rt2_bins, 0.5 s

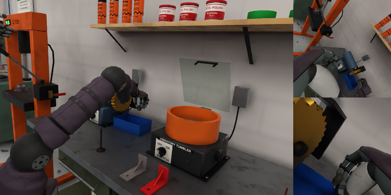R 762 -544 166, 33 -15 -93, 76 -55 35, 15, tips 15 26 139, 22 58 140, 4 54 140, -12 51 136, -27 53 121. L 375 25 603, 27 -92 -29, -87 -36 34, 114, tips 15 24 137, 21 -109 141, 4 -109 141, -13 -110 136, -28 -111 118. Camera -522 -483 547, 97 -8 -24, -6 -100 7

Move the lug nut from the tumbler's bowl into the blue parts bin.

0 134 135 112 128 129 130 254 128 128 128 128 128 128 128 128 128 128 128 128 128 128 128 128 128 128 128 128 128 0 128 128 128 128 128 128 128 128 128 128 128 128 128 128 128
